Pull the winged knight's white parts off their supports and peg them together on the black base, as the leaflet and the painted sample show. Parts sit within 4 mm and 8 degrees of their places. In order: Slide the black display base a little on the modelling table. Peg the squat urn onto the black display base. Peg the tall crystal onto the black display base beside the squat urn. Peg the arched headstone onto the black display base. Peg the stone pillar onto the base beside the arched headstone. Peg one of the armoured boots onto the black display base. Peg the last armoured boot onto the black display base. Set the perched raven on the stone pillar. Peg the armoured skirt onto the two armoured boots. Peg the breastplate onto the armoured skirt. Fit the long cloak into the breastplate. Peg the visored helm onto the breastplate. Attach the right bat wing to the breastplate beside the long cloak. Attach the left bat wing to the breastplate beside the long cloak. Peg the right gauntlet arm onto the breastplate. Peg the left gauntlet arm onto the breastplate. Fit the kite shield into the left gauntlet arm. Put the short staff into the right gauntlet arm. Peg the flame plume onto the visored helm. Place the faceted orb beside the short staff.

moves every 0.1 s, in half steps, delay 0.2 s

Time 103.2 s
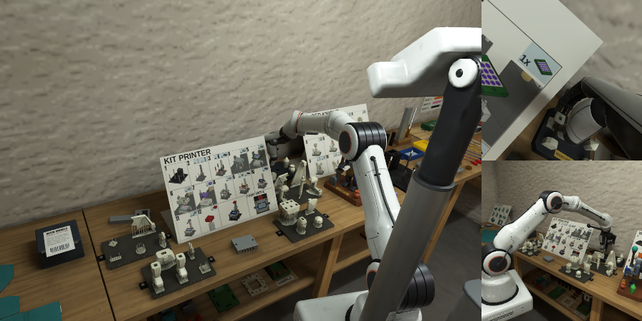C530 R538689573498600504437496578028t520541676i533590678m509590678r485561580l469560572e587595452

Rt501494500r501496505l500498504
Ri500505501m500505500r500498509l501497508
Rr500500506l501499505
R502492499i500501500r500500504
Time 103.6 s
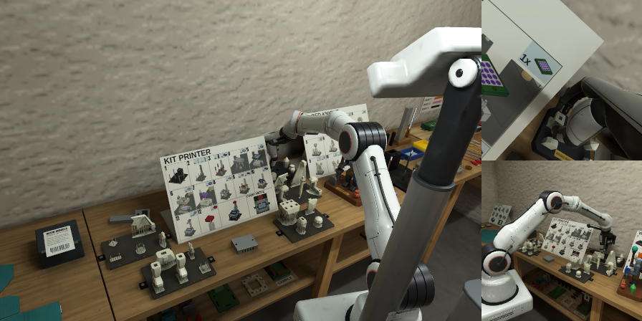C530 R538689573498600504437496578042t521535676i533598678m509598678r486558587l469556579e587595452

R502474499r500500503l501500502
R502452499t500502501i500496500m500497500r500499505l501499504
R501428497t500504501i500495500m500495500
R501414497i500496500
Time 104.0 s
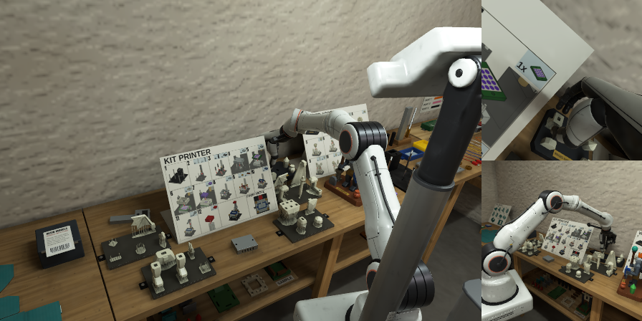C530 R538684574498600504437495578041t521535676i533597678m509598678r486557592l470556582e587594451

R501400497t501505499i500497499m500497499r500500499
R501392497t500501500i501500500m500499500r500501500
R502388499499502498500r500500501
R501390497i500501500m500501500r500500501
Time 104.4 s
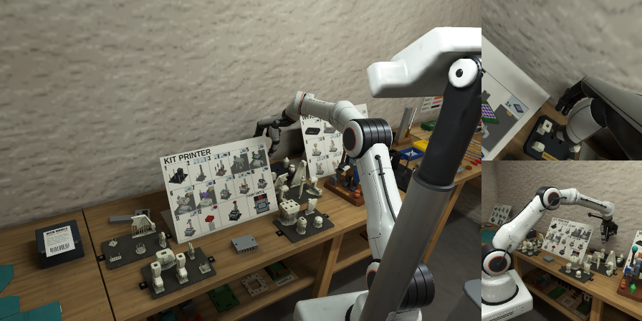C530 R538661573498600505438495578032t521540677i534593678m509593678r486557593l470555584e588590447

R499392492498502501500
R496392482498502501500
R490402463
R480416441500502500500
